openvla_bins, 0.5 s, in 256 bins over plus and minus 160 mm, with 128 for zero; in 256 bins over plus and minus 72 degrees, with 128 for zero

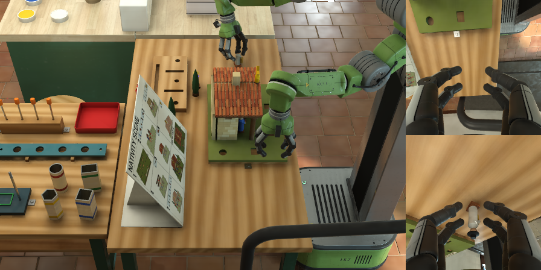R 132 -331 2199, 21 82 53, 72 -50 48, 38, tips 18 -27 146, 18 27 147, -18 27 146, -18 -27 146. L 215 44 1622, 0 70 72, 100 6 -6, 42, tips 19 29 147, 18 -29 146, -18 -29 146, -18 28 146. Base. Camera 1383, 1 -70 -71

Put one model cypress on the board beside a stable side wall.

127 137 138 128 128 128 22 128 137 128 128 118 128 128 119 128 128 137 128 128 128 128 128 128 128 85 128 128 128 128 128 128 128 128 128 128 128 128 128 128 128
